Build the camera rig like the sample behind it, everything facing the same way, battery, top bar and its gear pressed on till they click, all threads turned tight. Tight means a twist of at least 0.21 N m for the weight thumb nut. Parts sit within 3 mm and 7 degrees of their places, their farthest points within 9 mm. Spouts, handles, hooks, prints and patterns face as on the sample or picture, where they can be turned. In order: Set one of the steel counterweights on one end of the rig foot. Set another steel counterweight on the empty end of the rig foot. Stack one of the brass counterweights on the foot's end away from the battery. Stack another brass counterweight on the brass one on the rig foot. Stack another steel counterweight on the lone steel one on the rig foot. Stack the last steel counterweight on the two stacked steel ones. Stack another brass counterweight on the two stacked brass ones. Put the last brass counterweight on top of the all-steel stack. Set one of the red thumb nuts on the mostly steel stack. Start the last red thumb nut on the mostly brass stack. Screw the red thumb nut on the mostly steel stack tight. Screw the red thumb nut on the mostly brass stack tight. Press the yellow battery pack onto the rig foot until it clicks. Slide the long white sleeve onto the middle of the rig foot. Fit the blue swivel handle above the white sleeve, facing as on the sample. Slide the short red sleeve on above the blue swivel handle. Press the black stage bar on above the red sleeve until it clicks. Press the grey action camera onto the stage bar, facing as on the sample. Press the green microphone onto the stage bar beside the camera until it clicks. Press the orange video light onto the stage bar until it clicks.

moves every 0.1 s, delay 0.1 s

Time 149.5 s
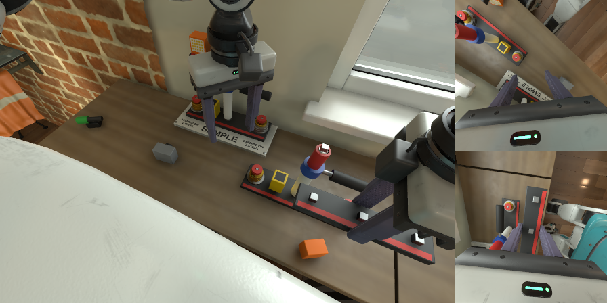C554 R552581277500600500457500410046e617527240 L499585324501600500405501468075e427515328 E528554

R490474534 L447527515500526500500
R490477537500500500500e479477520 L447527515500525500500
R491484538e479478518 L448527514501523501500
R493490536e481489517 L450527514501521501500
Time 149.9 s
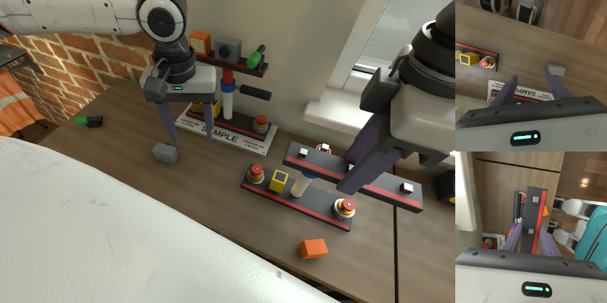C554 R548570293500600499458499409046e609519249 L476598331501600500400501506075e404524320 E528554

R495497531e484498515 L456525512500517501500
R496501525e488501511 L464522510500513500500
R497505516e492501507 L475517507500509500500
R498506509 L485513505500505501500
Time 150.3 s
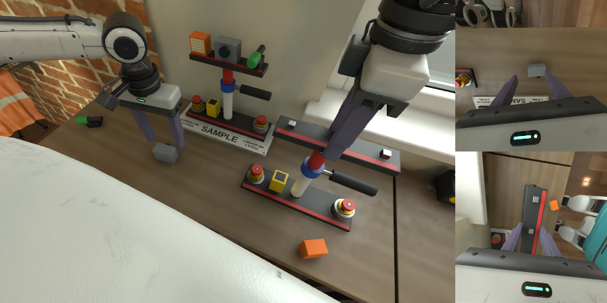C554 R546569304500600499458499409046e601516256 L460607335501600500404501528075e390530309 E528554

R499504504 L493507503501503501500
hold
L500500499500500500500
hold
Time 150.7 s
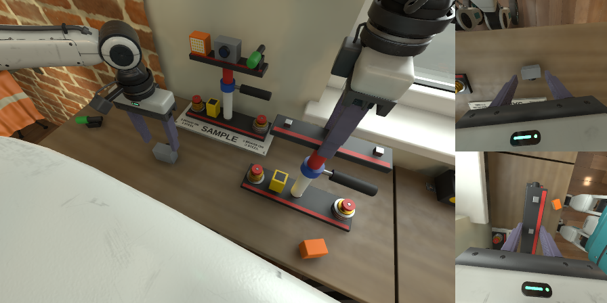C554 R545571307500600500458500409046e600517257 L455611337500600500406500533075e387531306 E528554

hold
R501500500
hold
R500501499
R500502499
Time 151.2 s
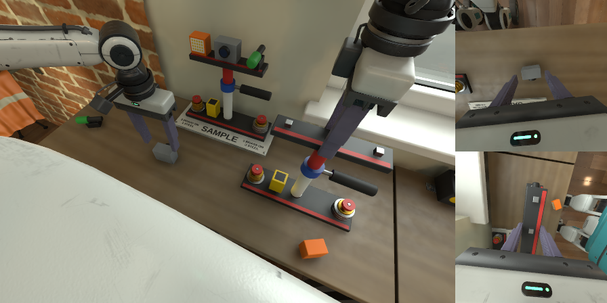C554 R545571307500600500458500409046e600517257 L455611336500600500405500533075e387531306 E528554

R500504500
R500506500500500501500
R500507500
R500507500
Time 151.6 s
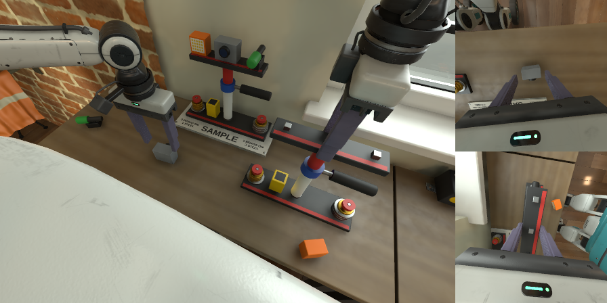C554 R545574306499600500458500409046e601518257 L455611336500600500405500533075e387531306 E528554

R500508500
R500510500
R500514500
R500518500
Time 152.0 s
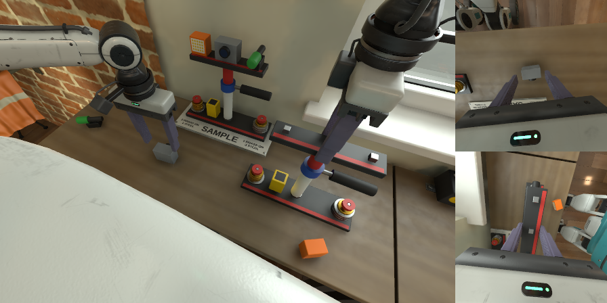C554 R545575307500600500458500409046e601519258 L455611337500600500405500533075e388531307 E528554

R500518499
R500517499
R500510499
R500503499
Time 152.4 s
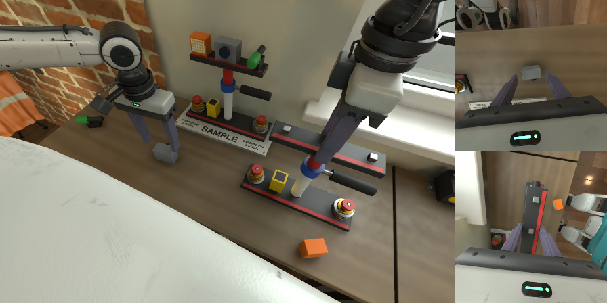C554 R545576307500600501458500409046e601519258 L455611337500600500405500533075e388531307 E528554

R500502499
hold
R500501500
hold
hold
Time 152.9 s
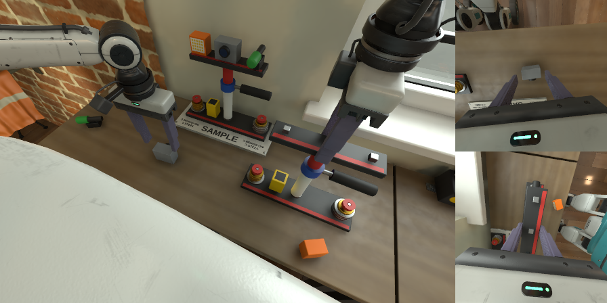C554 R545575307500600500458500409046e601519257 L455611336500600500405500533075e387531306 E528554

L501506500
L501513500
L500518500
L500520500
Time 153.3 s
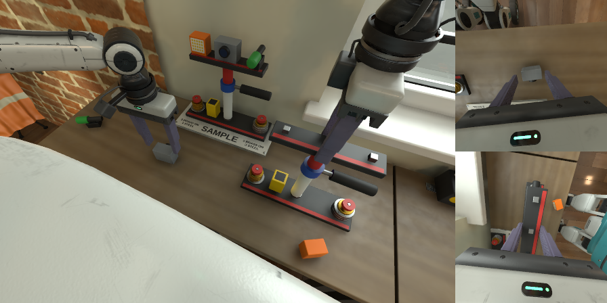C554 R545575307500600500458500409046e601519257 L456614336500600500405500533075e388532307 E528554

L500519500
L500517500
L500512500
R500502499499500500512 L500506501500499500460
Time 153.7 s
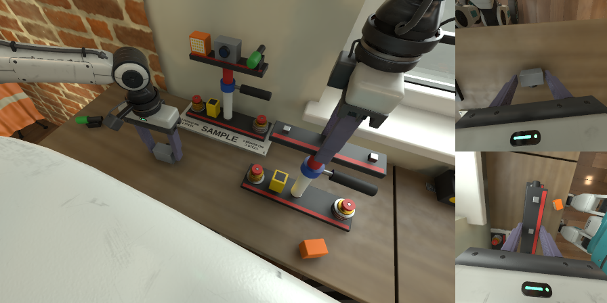C554 R545575307500600500458500409046e601519257 L456622336500600500405500533075e389533308 E528554

L500502500500499500460
L500500500500500500460
L500500500500500500460
R500499500500500500500 L501498500500500500490
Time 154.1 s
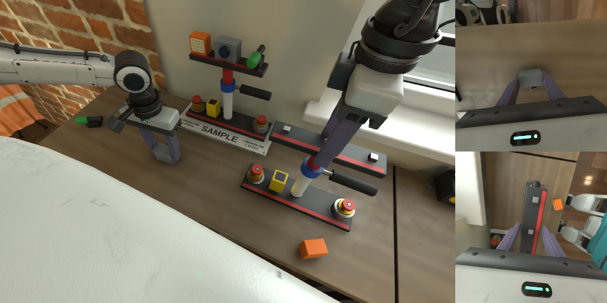C554 R545576306500600500458500409058e601519257 L456623336500600500405500532058e389534309 E528554

R500492500 L503491499500496500490
R500484500500501500500 L507481498500491500490
R500478498500504500500 L517471495500483500500
R501477494500508500500 L528464492500475500500
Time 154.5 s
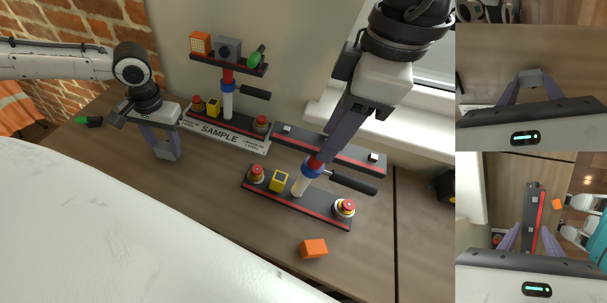C554 R545571306500600500457500410058e601518257 L458617336500600500402500522058e390533309 E528554

R502484485500516500500 L535461489500468500500e521486518
R502493476500524500489 L539460489500463500500e527481521
R502501469500531500500 L539461490500460500500
R502507466499537500500 L537462490500459500500
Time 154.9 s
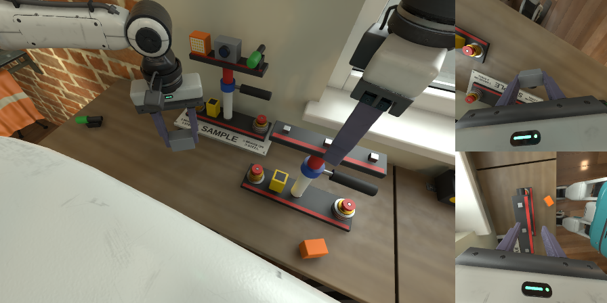C554 R546565299500600501433500426058e603513254 L474600331500600500404500472058e398527316 E528554

R501512468499540500500 L535463491500457500500
R501514472499540500500 L533464492500456499500
R501516476499540500500 L533465492499456499500e532478510
R501519480499541500500 L533466492499456500500e534475508
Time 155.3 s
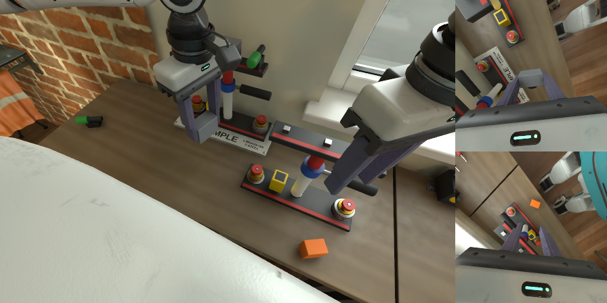C554 R547571285500600500403500476047e610512246 L489584327500600501440501420058e412519323 E528554

R501521484500541500500 L535468490500456500500e535474505
R501523486500541500500 L537470488500457500500e537475503
R501524488500541500500 L540472486500457499500e540475500
R501525489499541500500 L543474485500458499500e542475497
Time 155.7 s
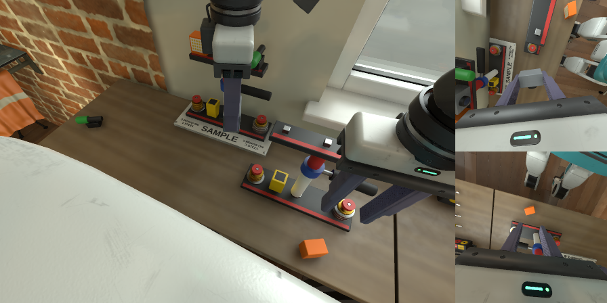C554 R547581278500600501407500538047e613513243 L505570323499600500502500400058e428508326 E528554

R501528490499541500500 L545477483500459500500e545476494
R501531492500540500500 L548479481500459500500e547477490
R501534494500538500500 L550483479500461499500e549480487
R500535496500536500500 L550488479500464499500e548484484
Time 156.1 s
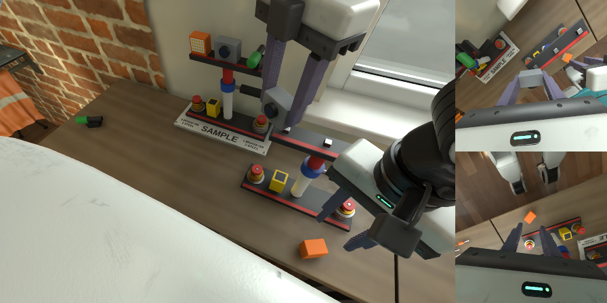C554 R547594274500600500446500584047e614516242 L525560315499600500561500420058e448497323 E528554

R500533498501530500500 L545498481500470499500e543490484
R500530498500522500500 L536508485500476499500
R500524499500516500500 L523514491500483499500
R500517500500511500500 L510516496500490499500
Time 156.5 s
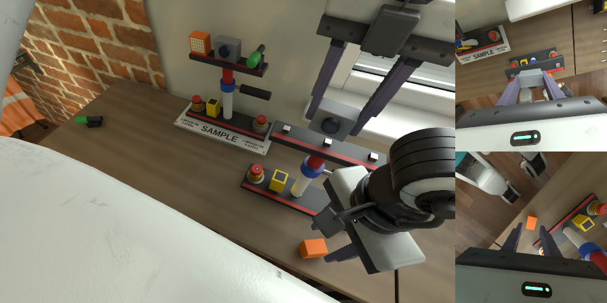C554 R547606273500600500481500598047e614522244 L542559308499600500586501450058e468492317 E528554

R500509500500505500500 L503510499500495499500
hold
hold
hold
L499502500
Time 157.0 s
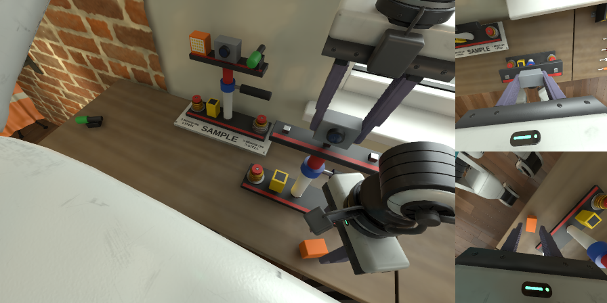C554 R548611273500600500491500600047e614525244 L545564307500600500591500459058e470494317 E528554

L499503499
L500505500
L500507500
L500508500
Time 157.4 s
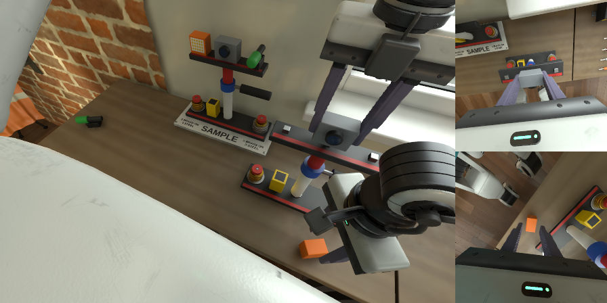C554 R548611273500600500491500600047e614525244 L545565307500600500591500458058e470494317 E528554

L500507500
L500508500
L500510500
L500515500
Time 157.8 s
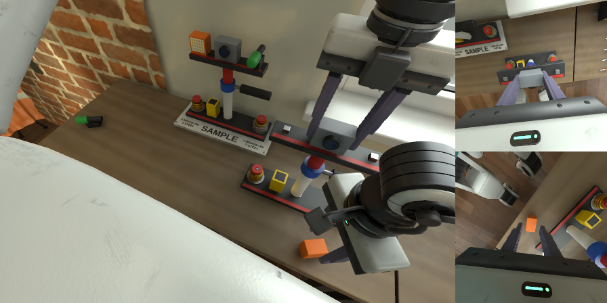C554 R548611273500600500491500600047e614525244 L545568307501600500591500458058e471495318 E528554

R500501501 L500519500499500501500
hold
L500517500
L500511500e501501500
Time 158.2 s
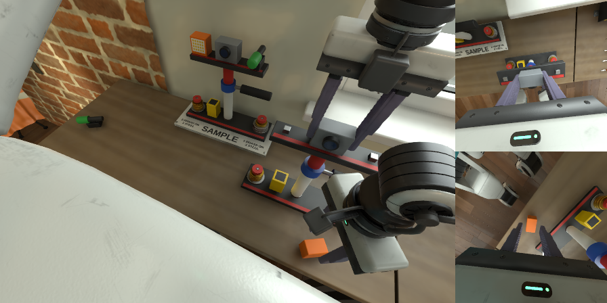C554 R548611273501600500491500600047e615526245 L545569307501600501591500459058e471496318 E528554

L500504500
L500502500
hold
hold
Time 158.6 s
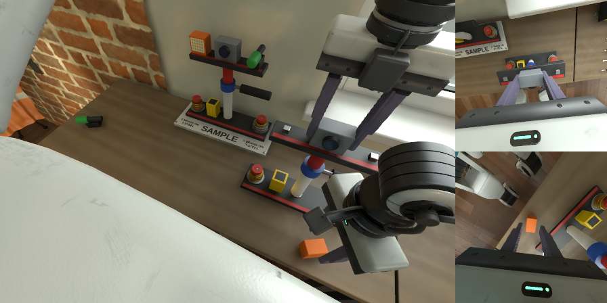C554 R547611273500600500491500600047e614525245 L545568307500600501591500459058e471495317 E528554

hold
L500500500500500500500
hold
hold
hold
L500500500500500500512
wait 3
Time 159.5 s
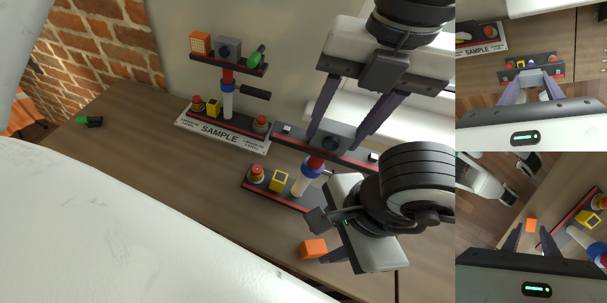C554 R547611273500600500491500600047e614525244 L545568307501600501591500459066e470495317 E528554

hold
L500493500499500501500
L500485500
L499479500
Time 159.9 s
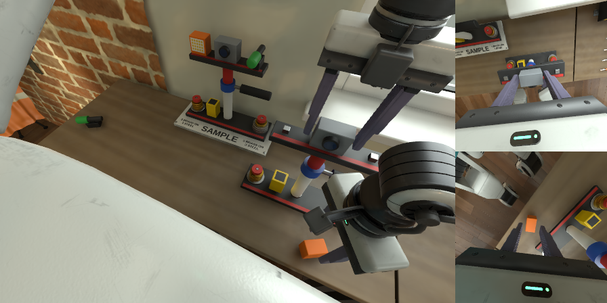C554 R547611273500600500491500600047e614525244 L545566307500600500591500459070e471495317 E528554

L496477501500501500500
L486481506500502500500
L473488511500504500472
L458495516500506500500e458498510
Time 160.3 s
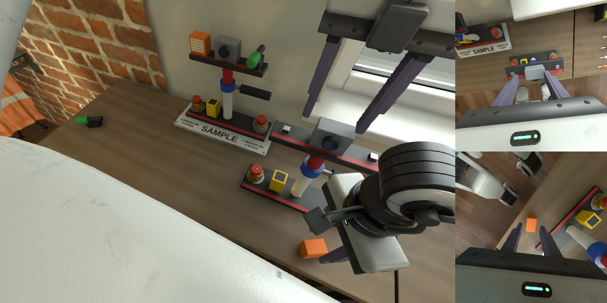C554 R547611273500600500491500600047e614525245 L540558308500600500590500456070e467492317 E528554

L447500520500508500500e447502511
L442505522500509500500e443509511
L441510523500510501500e442514508
L441515524500511501500e443518504
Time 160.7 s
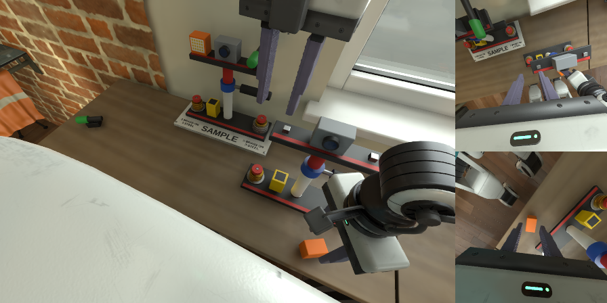C554 R547611273500600500491500600047e614525244 L517558317501600500584499446042e445493321 E528554

L442519524500512501500e445522501
L444523523500512501500e448526498
L446526523500512501500e450528493
L447528523500513501500e453528489
